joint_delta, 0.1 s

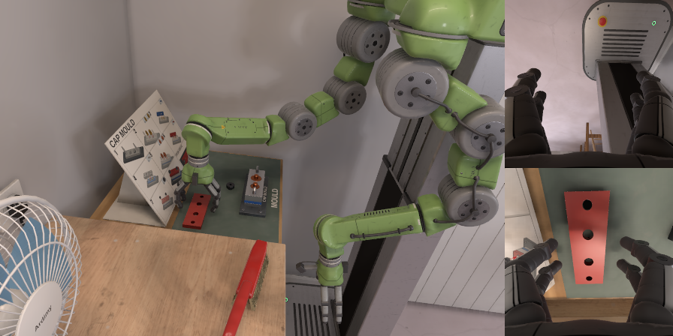R joints -25 6 45 45 140 118 -13, 513 1 837, 0 0 -100, -100 3 0, 85, tips 18 -50 147, 18 51 147, -18 51 147, -18 -51 147. L joints -8 -67 41 91 156 88 -108, 98 190 695, -17 0 -99, 0 -100 0, 126, tips 18 74 147, 18 -74 147, -18 -74 147, -18 74 147. Torso joints 754. Base. Camera 368 857 1520, -1 -85 -53, -99 -5 10

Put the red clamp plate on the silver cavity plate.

R499508471499519465520480t500512500i500489500m500488500r500512500 B500500500
